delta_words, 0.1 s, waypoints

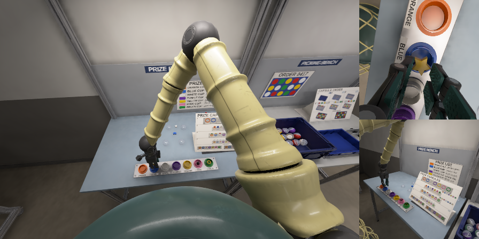R -161 748 337, 0 100 0, -9 0 100, 27. Base. Camera 827, 0 71 70, 100 0 0

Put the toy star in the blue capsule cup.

R down 20 close 3 B500500500
